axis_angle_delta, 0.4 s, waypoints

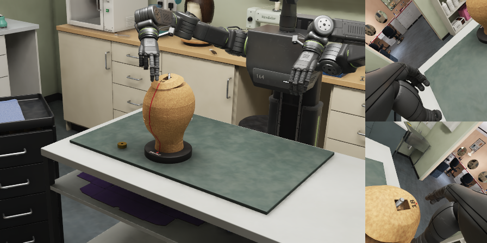R 712 -136 1146, 10 9 -99, 73 67 13, 81, tips 13 -11 103, 20 88 105, 5 89 105, -8 33 55, -18 33 50. L 471 244 1122, 0 -1 -100, -100 -1 0, 45, tips 13 -10 104, 18 -68 105, 3 -68 106, -11 -69 102, -23 -70 91. Base. Camera 1912 843 1591, -76 -54 -36, -59 81 2

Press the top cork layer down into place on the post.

right position: -0.1 -0.2 -0.1; rotation: 0.40 0.44 0.81 0.3; gripper: 8.0; thumb: 0.0 -0.1 0.0; index: 0.0 0.1 0.0; middle: 0.0 -0.1 0.0; ring: 0.0 0.0 0.0; little: 0.0 -0.1 0.1
left position: 0.0 0.0 0.0; rotation: 0.74 -0.66 -0.12 0.1; gripper: 4.5; thumb: 0.0 0.0 0.0; index: 0.0 -0.1 0.0; middle: 0.0 0.0 0.0; ring: 0.0 0.0 0.0; little: 0.0 0.0 0.0
base: 0.0 0.0 0.0
